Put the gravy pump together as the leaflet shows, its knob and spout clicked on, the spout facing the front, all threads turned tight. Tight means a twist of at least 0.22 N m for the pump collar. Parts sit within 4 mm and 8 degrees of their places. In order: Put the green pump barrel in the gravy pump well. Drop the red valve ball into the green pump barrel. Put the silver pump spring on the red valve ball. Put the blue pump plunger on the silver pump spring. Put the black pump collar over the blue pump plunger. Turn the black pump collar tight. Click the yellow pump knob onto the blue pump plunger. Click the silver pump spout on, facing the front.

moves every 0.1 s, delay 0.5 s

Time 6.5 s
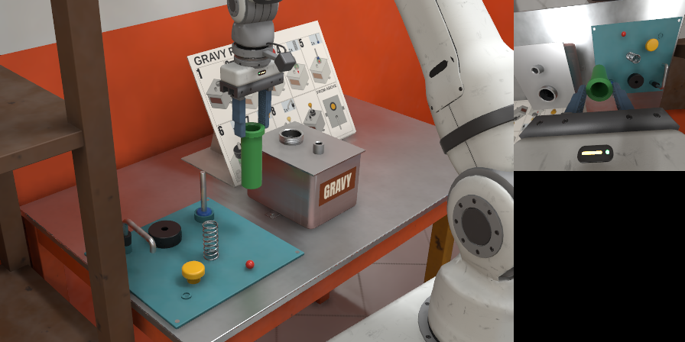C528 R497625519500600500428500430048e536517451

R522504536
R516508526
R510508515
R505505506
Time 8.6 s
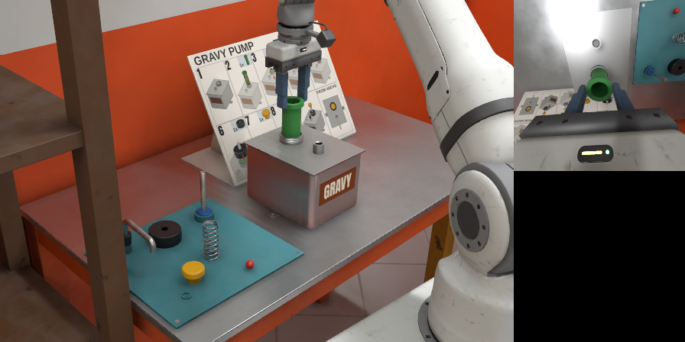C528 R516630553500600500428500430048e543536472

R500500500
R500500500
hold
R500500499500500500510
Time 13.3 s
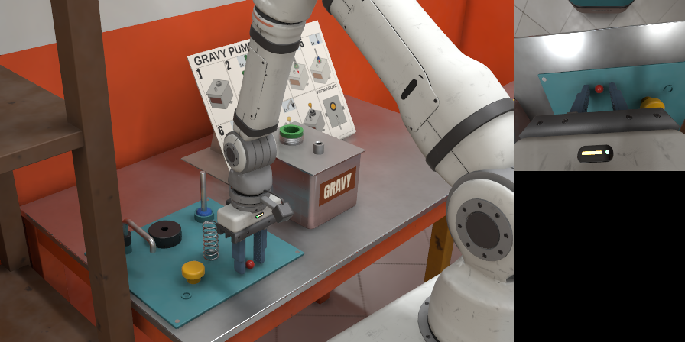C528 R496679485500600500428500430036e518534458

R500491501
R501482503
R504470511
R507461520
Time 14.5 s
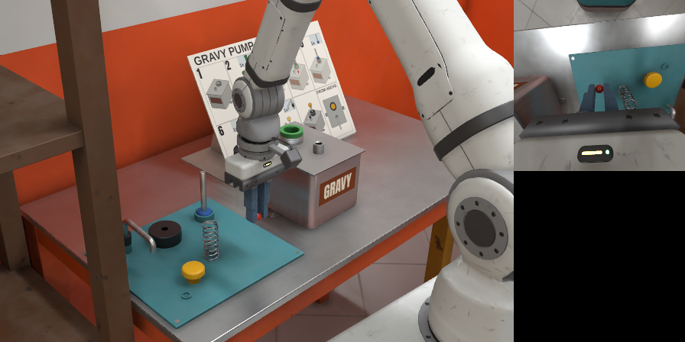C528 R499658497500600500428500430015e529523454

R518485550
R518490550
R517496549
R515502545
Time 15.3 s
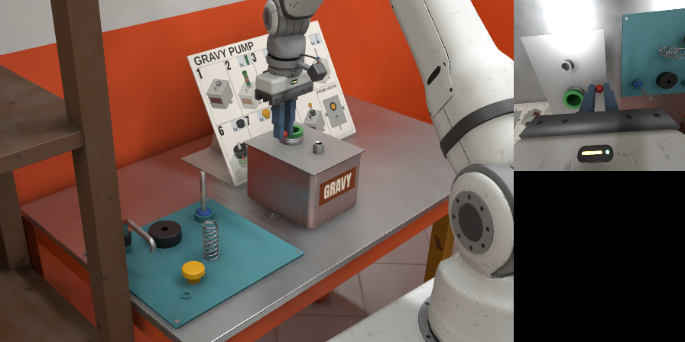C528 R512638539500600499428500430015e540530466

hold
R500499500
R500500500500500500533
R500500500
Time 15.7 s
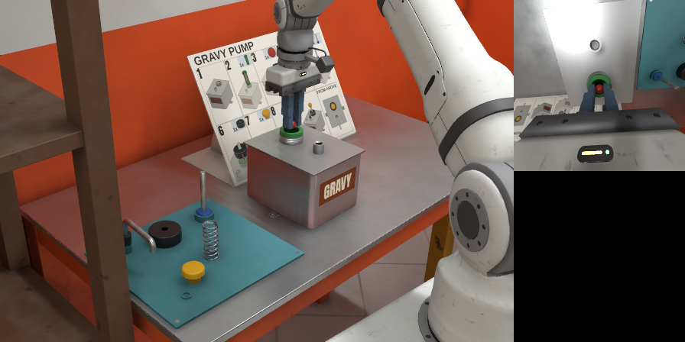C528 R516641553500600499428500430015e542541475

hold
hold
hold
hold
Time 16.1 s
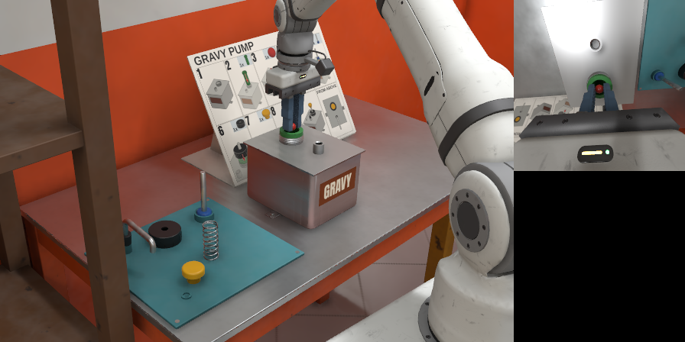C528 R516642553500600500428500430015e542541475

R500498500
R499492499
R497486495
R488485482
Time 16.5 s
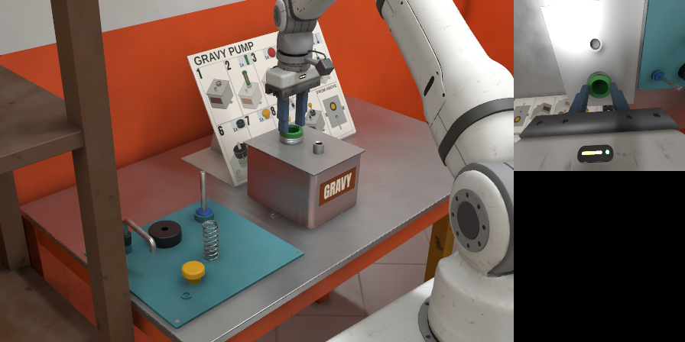C528 R516642553500600500428500430044e542541475

R479489469
R472498460
R470507457
R470513457
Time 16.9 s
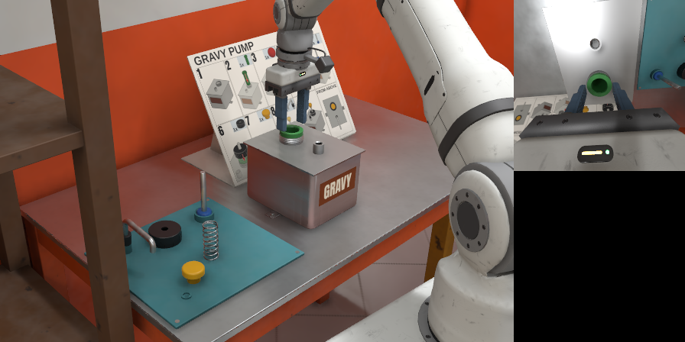C528 R515639553500600500428500430048e542541474

R470515457
R470517458
R470518458
R471520458
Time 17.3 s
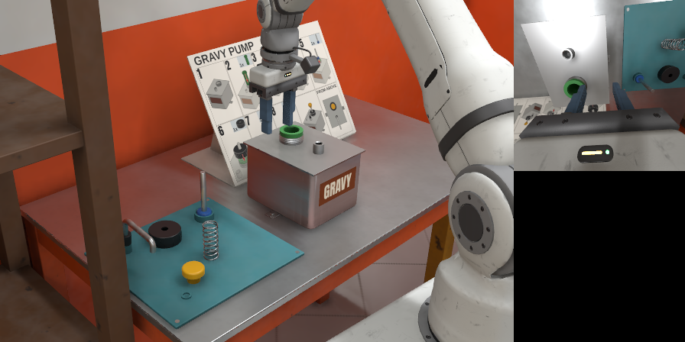C528 R507637538500600500428500430048e539531467

R471520459
R472520460
R474519463
R480515471
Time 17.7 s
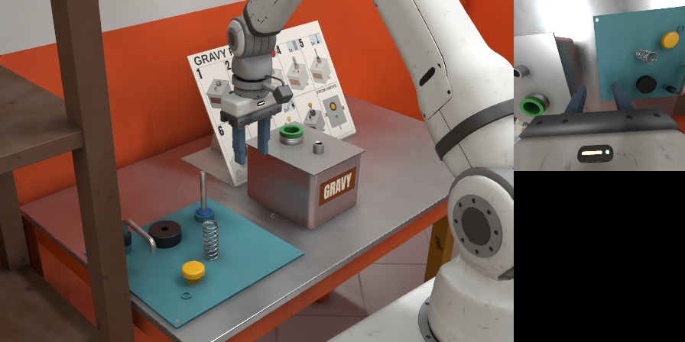C528 R494644519500600500428500430048e531526459

R486511480
R493506489
hold
hold
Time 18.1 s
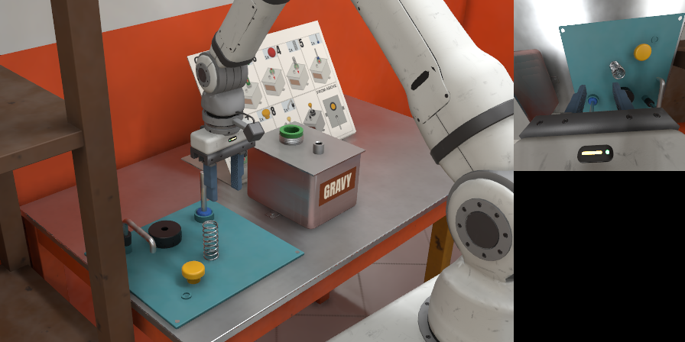C528 R483653501500600500428500430048e523526453

hold
hold
R501507501
R501515501
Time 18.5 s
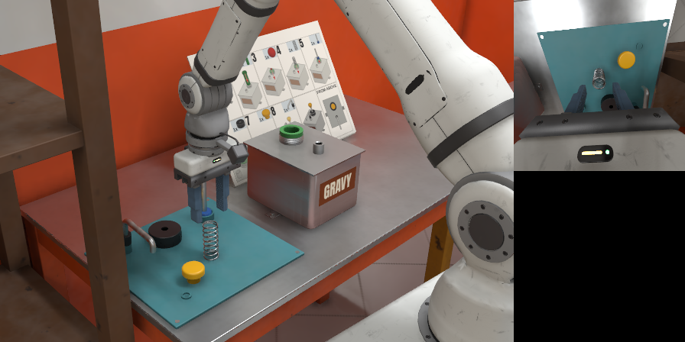C528 R478657493500600500428500430048e518527450

R500518500
R500515500
R501509500
hold
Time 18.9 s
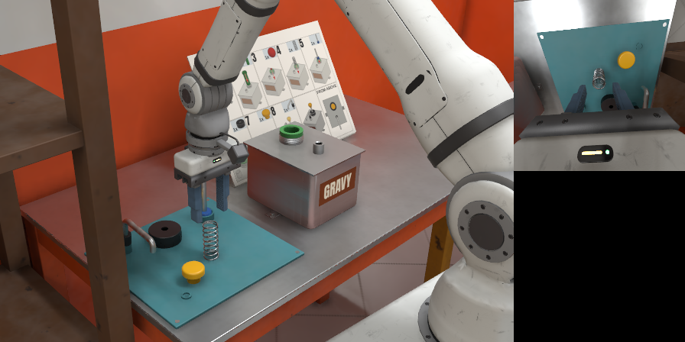C528 R478657493500600500428500430048e518527450

R500500500
hold
R500500499500500500478
hold
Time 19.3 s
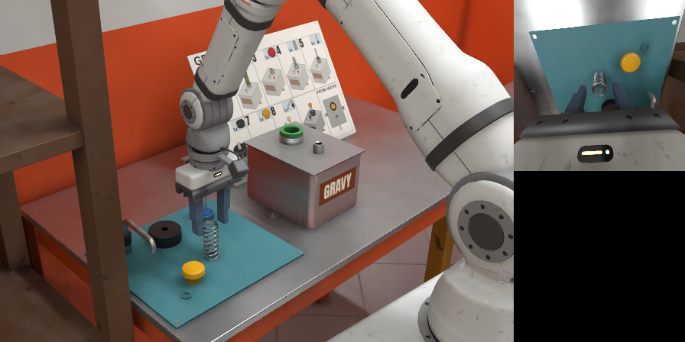C528 R478664494500600500428500430048e515531452

hold
hold
hold
hold
R500498500
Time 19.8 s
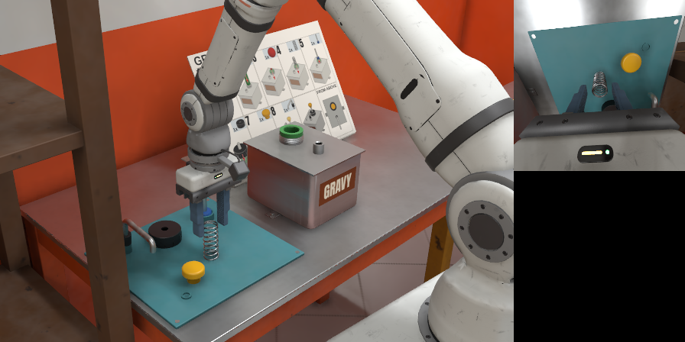C528 R478665494500600500428500430041e515532453

R500491501
R502482503
R507472510
R513464518
R519462527
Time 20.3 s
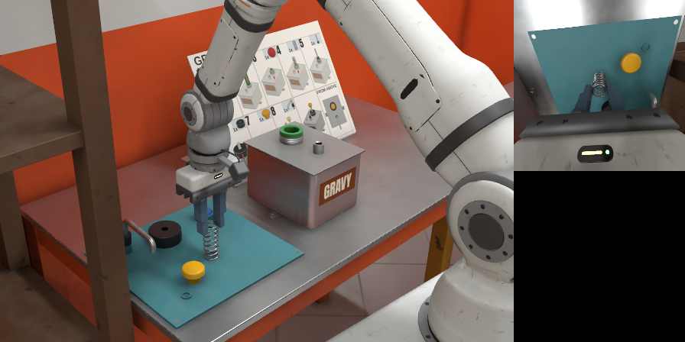C528 R478665494500600500428500430028e515532453

R523464532
R525467535
R526469537
R527471538
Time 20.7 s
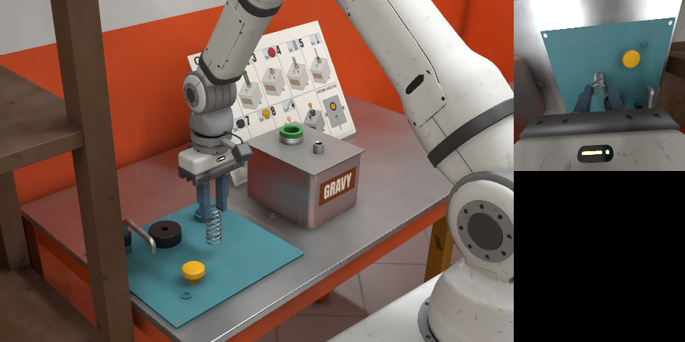C528 R480655497500600500428500430028e518527451

R527473539501500500500
R528475539
R528477540
R529480541
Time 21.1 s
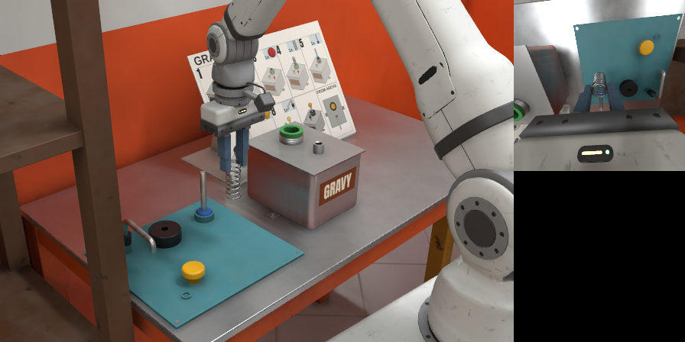C528 R489640511500600500428500430028e528522452

R529483542
R528488541
R526495537
R518505525
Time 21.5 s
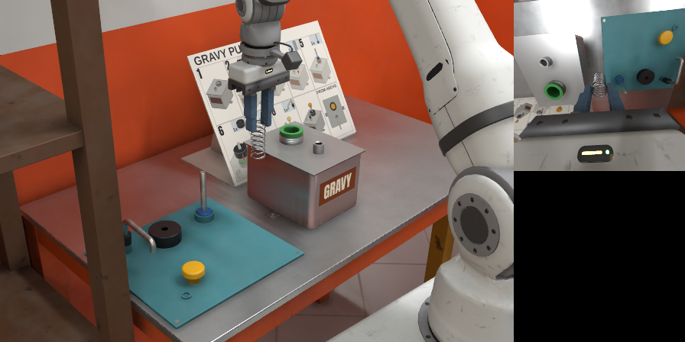C528 R501628529500600500428500430028e536522456

R510511513
R504508505
hold
hold
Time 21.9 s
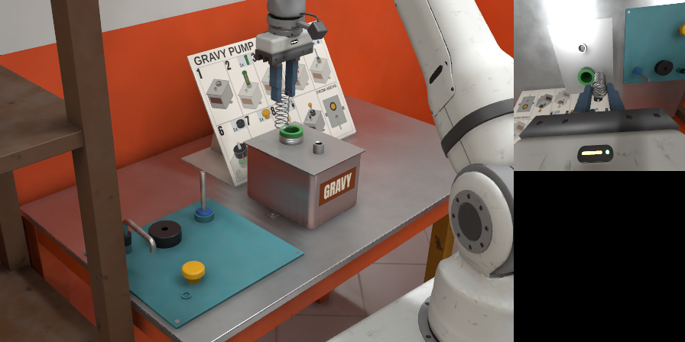C528 R511622545500600500428500430028e541528465

hold
R499505500499500499500
R500510500
R500514500499500499500
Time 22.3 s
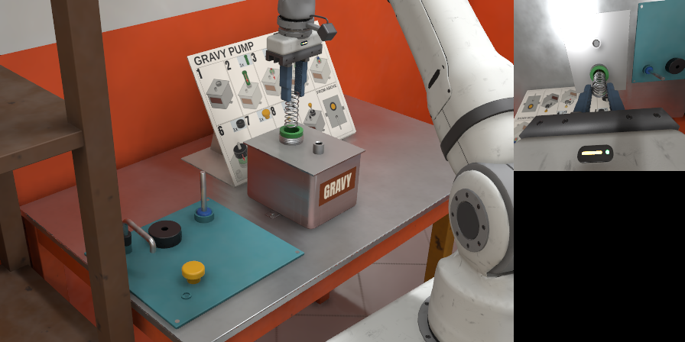C528 R516625553500600500428500430028e543534470

R500515499
R500522499
R500528500
R500526500
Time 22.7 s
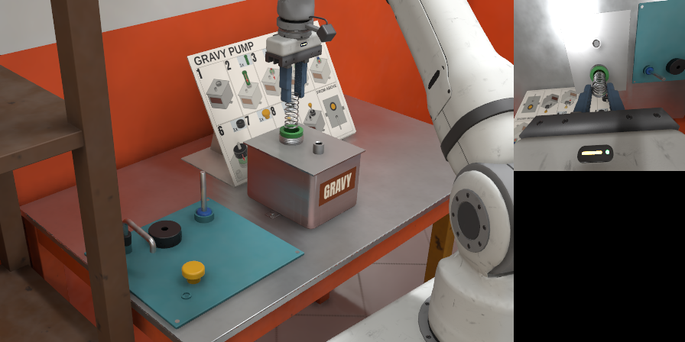C528 R516626553501600500428500430028e543535471

R500518500
R500509499
hold
hold
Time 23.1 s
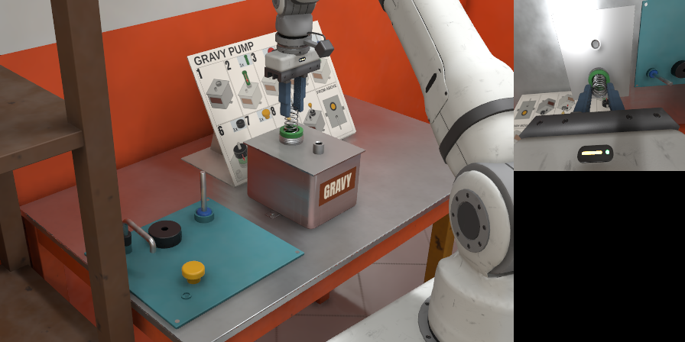C528 R516635553501600499428500430028e542538473

hold
hold
R501500500500500500510
hold
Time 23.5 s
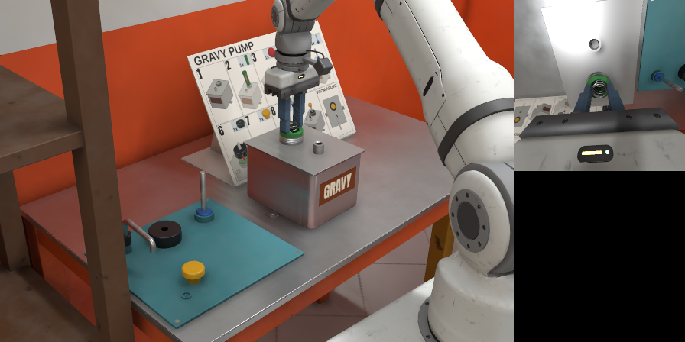C528 R516642553501600499428500430028e542542475

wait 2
R500498500
R500492500
R497486498
R486484492
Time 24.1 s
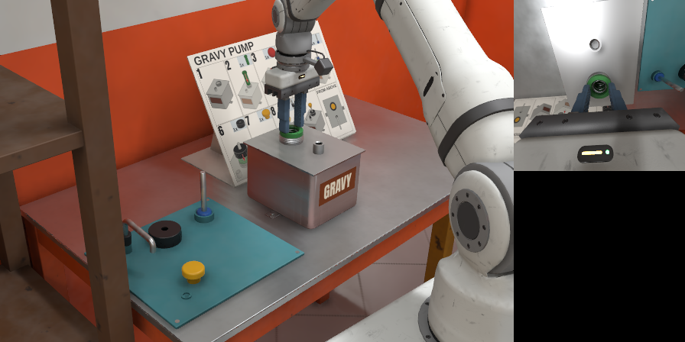C528 R516642553501600499428500430037e542542475

R473488485
R463498480
R458506478
R457512477500500501500
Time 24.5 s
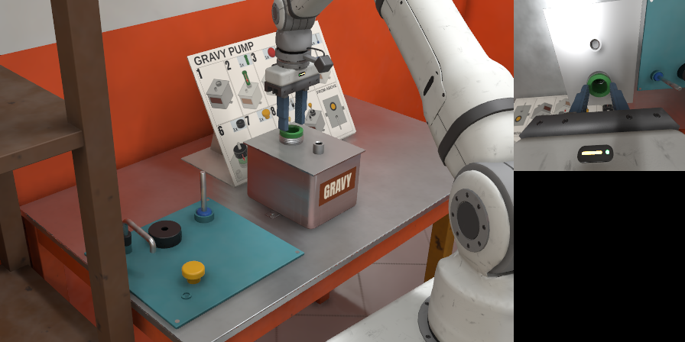C528 R516640553501600499428500430038e542541475

R458514477
R459516477
R459517477
R462517479501500501500
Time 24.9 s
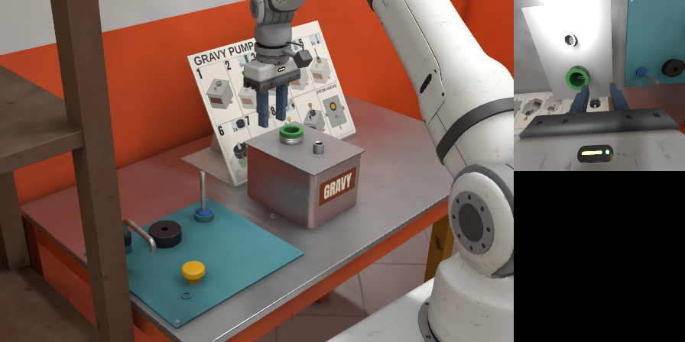C528 R503636546501600499428500430038e537537470

R467515482
R476511487
R484507492
R493503496
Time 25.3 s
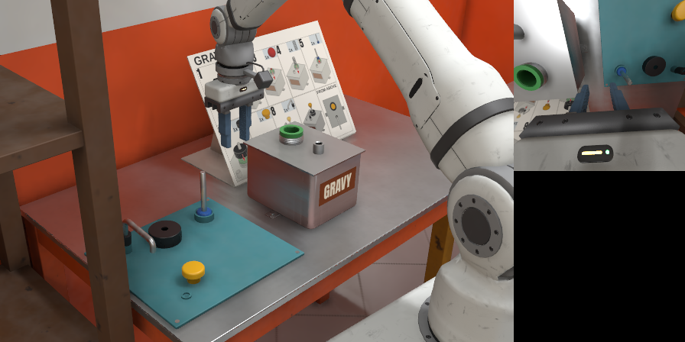C528 R485643535501600499428500430038e527538466

R498500498
hold
hold
R500505501500500500496
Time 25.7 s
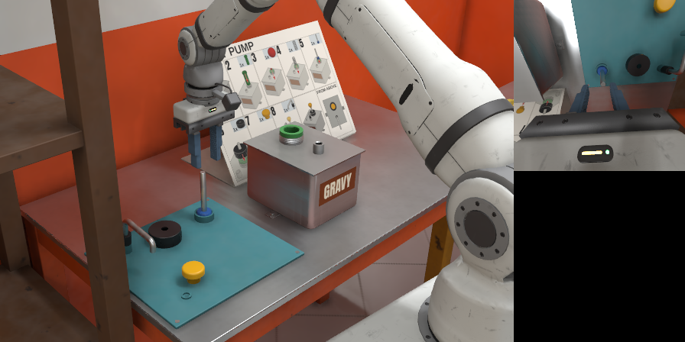C528 R473649527500600500428500430038e519541463

R500512501
R500519500
R500522499
R500519499
R500514500
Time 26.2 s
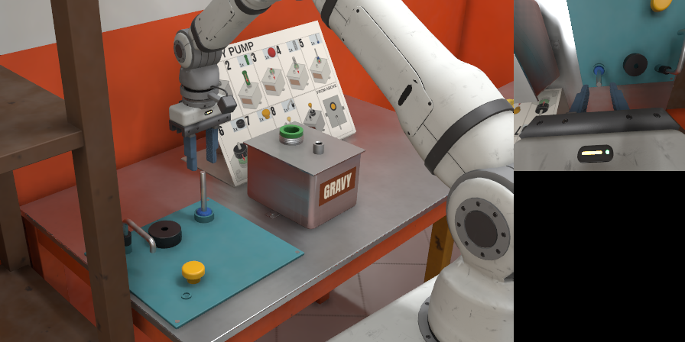C528 R472649526500600500428500430038e518541463

R501507500
hold
hold
hold
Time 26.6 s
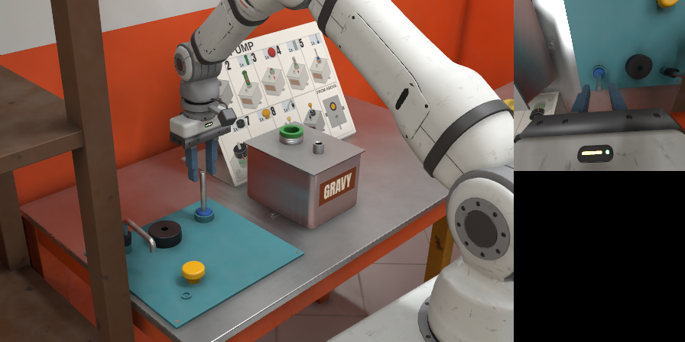C528 R472657527500600500428500430034e517545465

R500500500500500500474
hold
hold
hold
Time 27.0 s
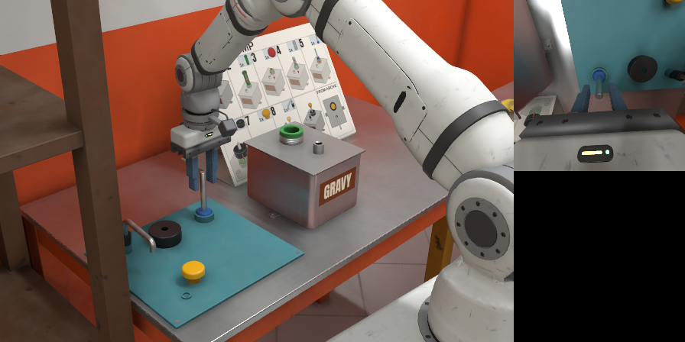C528 R472661527500600500428500430034e516547466

hold
hold
R500498500
R500491500
R500482500
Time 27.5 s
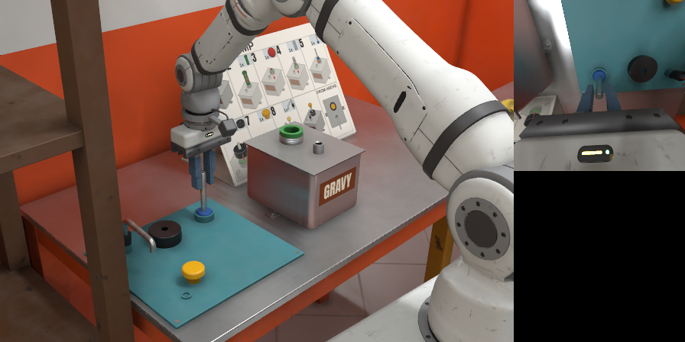C528 R472661527500600500428500430016e516547466

R503469501
R506458503
R513453507
R520453511
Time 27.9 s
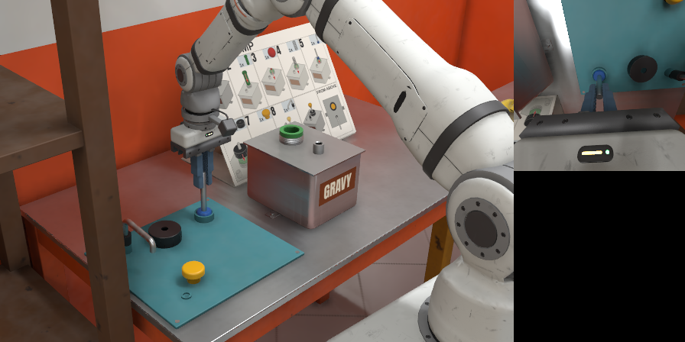C528 R472660527500600500428500430011e516547466

R528457515
R533462518
R537469520
R540474522
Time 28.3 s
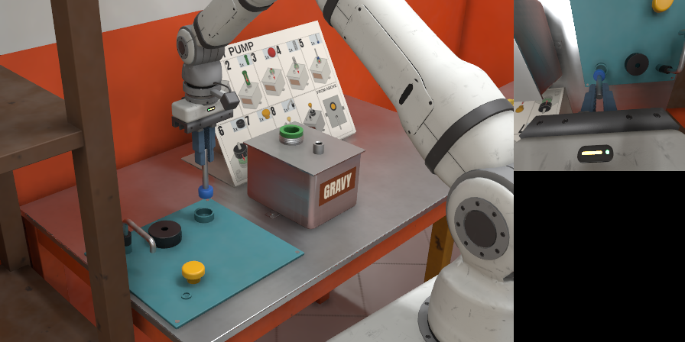C528 R473648527500600500428500430011e519540463

R543479524
R545483524
R544490524
R540497522
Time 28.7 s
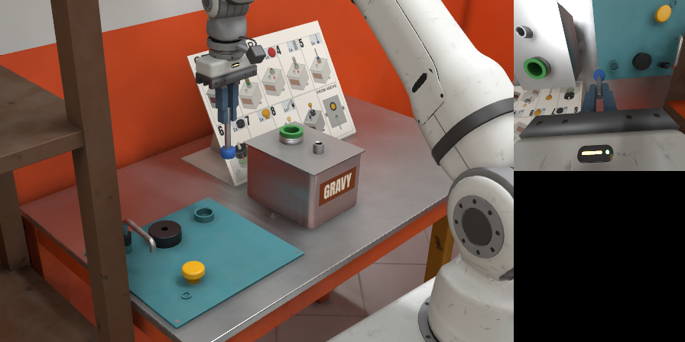C528 R484629534500600500428500430011e528532462

R530504516
R519507510
R508506504
hold
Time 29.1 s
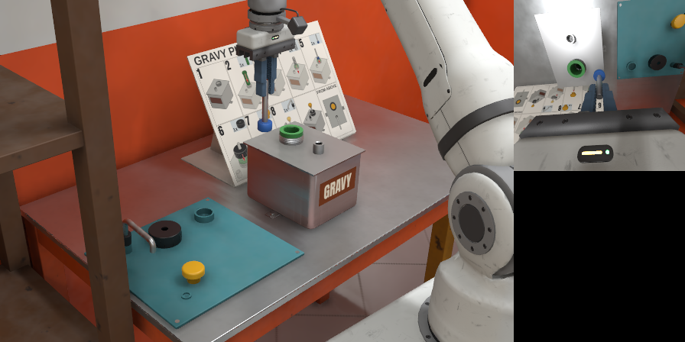C528 R504619546500600500428500430011e537530465

hold
hold
hold
R501504500
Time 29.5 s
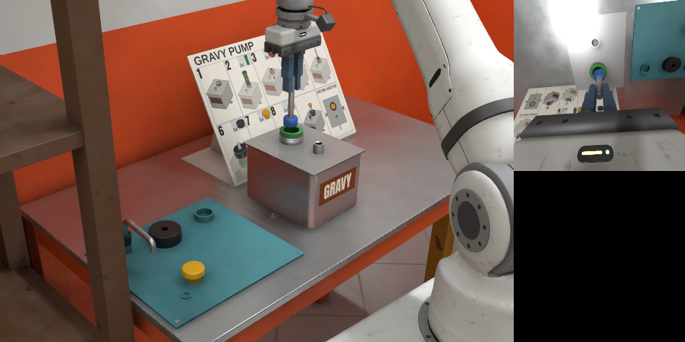C528 R515621553500600500428500430011e543533469

R501509499
R501512499
R500514500
R500518500
R500520500
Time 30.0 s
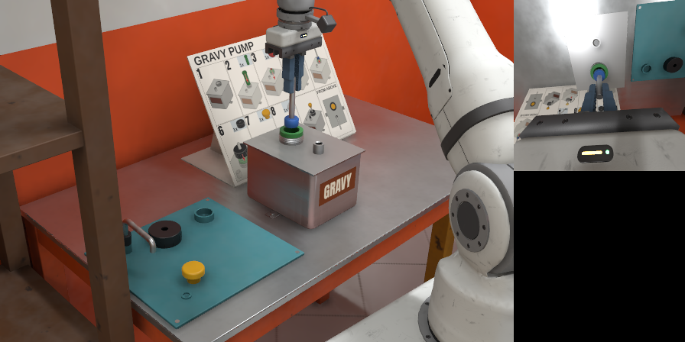C528 R515621553500600500428500430011e543533470

R500515500
R500509499
hold
R500501500
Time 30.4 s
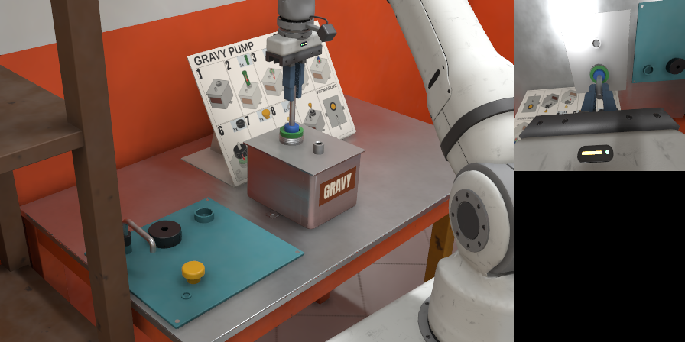C528 R516626553500600500428500430011e543535471

hold
hold
R500500500500495500540
R500500500500490500540
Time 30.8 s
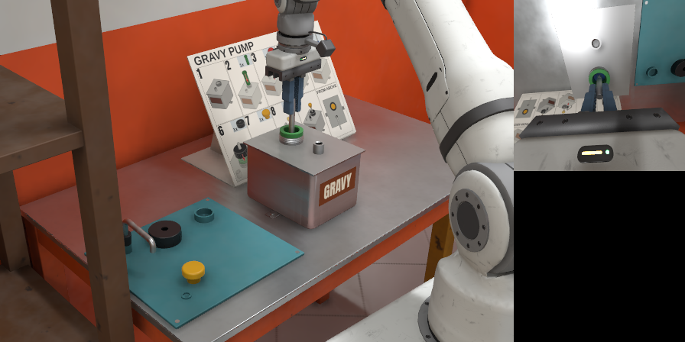C528 R516633553500600500428500430011e543537472

R500500499500486500540
R500498499500484500540
R500491500500490500540
R500483500500496500540
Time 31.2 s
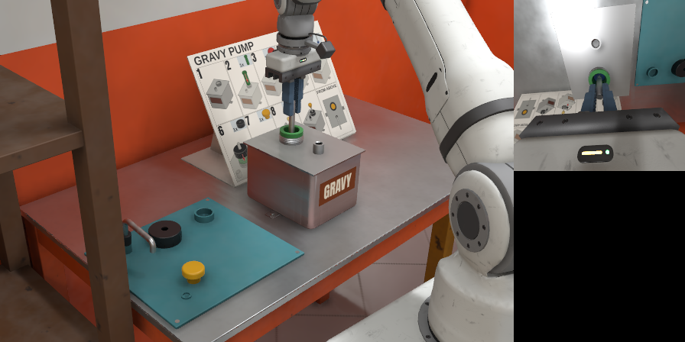C528 R516633553500600500429500430011e543537472

R497471498500498500540
R492463494500496500535
R478475485500491500500
R465495476500486500500
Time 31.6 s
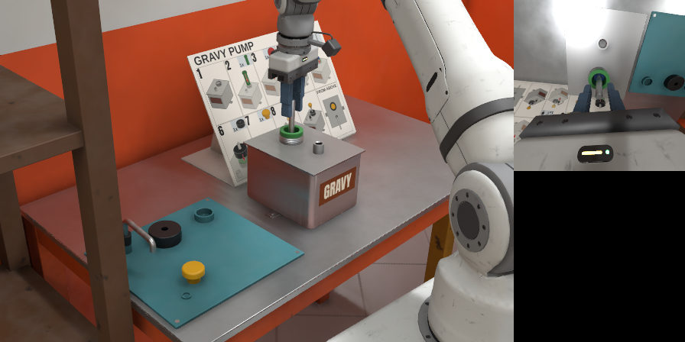C528 R516633553500600500445500417034e543537472

R460512473500484500500
R461521473500483500500
R463527474500483500500
R464529475500484500500
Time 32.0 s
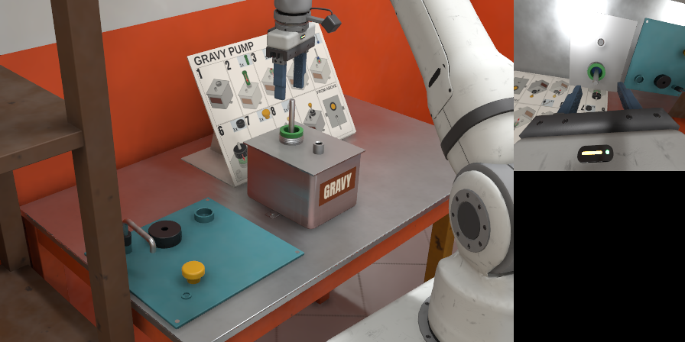C528 R514622552500600500448500414065e543533469

R465531476500484500500
R465532476500484500500
R466533476500483500500
R467533477500483501500
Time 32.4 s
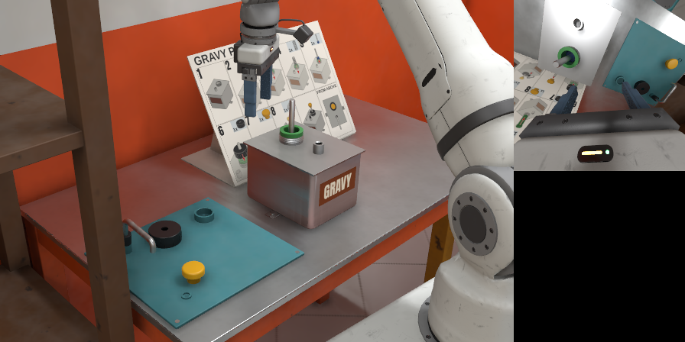C528 R497626539500600500472500404082e535529463

R467533477500484501500
R467534477500484500500
R467535477500483500500
R468534478500484500500
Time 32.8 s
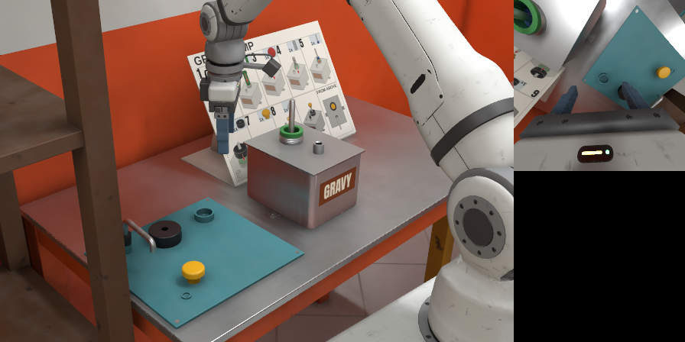C528 R484638529500600500494500400082e526532461

R472530481500487500500
R477526484500490500500
R484518489500494501500
R491510493
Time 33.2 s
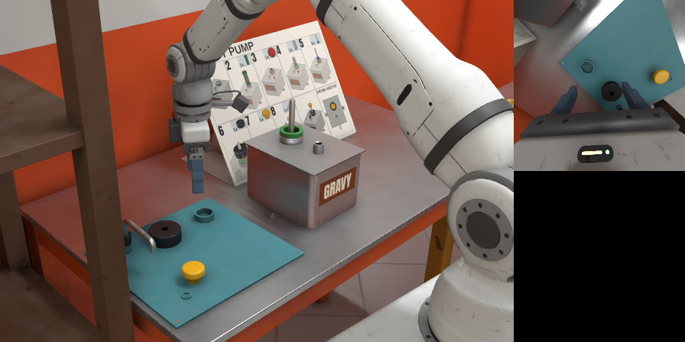C528 R469653518500600500519500402082e516539460

R497504496
R499501499500500500500
hold
hold
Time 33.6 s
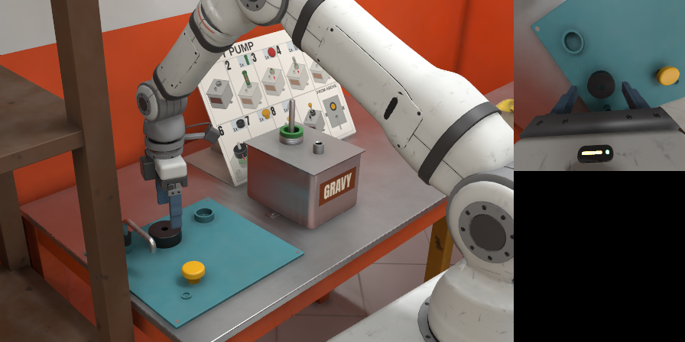C528 R458667509501600500539500408082e506548458

R500507500
R500514500
R500517500
R500515500
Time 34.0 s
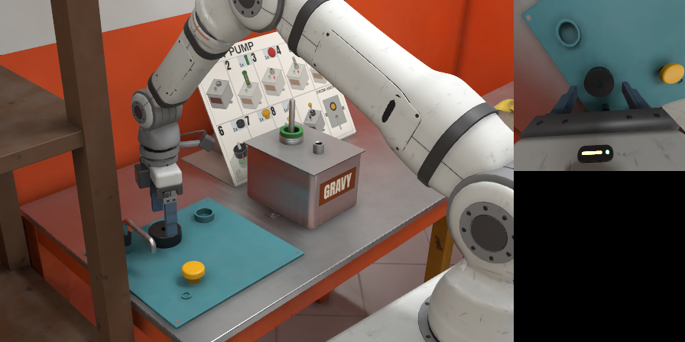C528 R455670507500600500540500409082e505550458

R500509500
hold
hold
hold
